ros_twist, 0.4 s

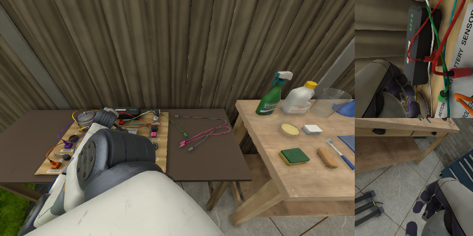R 392 -471 1092, 0 0 -100, 100 0 0, 6, tips 18 32 106, 18 62 108, 7 44 74, -10 40 66, -22 39 59. L 39 720 910, -48 48 -73, -71 -71 0, 1, tips 18 -34 104, 19 -58 105, 6 -44 73, -10 -40 65, -21 -39 59. Base. Head 58 43. Camera 93 70 1447, 38 62 -69, 85 -52 0

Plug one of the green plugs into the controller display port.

right_twist: {linear: {x: 0.000, y: 0.000, z: 0.000}, angular: {x: 0.00, y: 0.00, z: 0.00}}
right_gripper: {position: 0.007}
right_thumb: {thumb_x: 0.000, thumb_y: 0.000, thumb_z: 0.000}
right_index: {index_x: 0.000, index_y: 0.000, index_z: 0.000}
right_middle: {middle_x: 0.000, middle_y: 0.000, middle_z: 0.000}
right_ring: {ring_x: 0.000, ring_y: 0.000, ring_z: 0.000}
right_little: {little_x: 0.000, little_y: 0.000, little_z: 0.000}
left_twist: {linear: {x: 0.001, y: 0.000, z: -0.057}, angular: {x: 0.00, y: 0.00, z: 0.00}}
left_gripper: {position: 0.009}
left_thumb: {thumb_x: 0.000, thumb_y: 0.000, thumb_z: 0.000}
left_index: {index_x: 0.000, index_y: 0.000, index_z: 0.000}
left_middle: {middle_x: 0.000, middle_y: 0.003, middle_z: 0.001}
left_ring: {ring_x: 0.000, ring_y: 0.000, ring_z: 0.004}
left_little: {little_x: 0.000, little_y: 0.000, little_z: 0.000}
cmd_vel: {linear: {x: 0.000, y: 0.000}, angular: {z: 0.000}}
head: {pan: 0.00, tilt: 0.00}
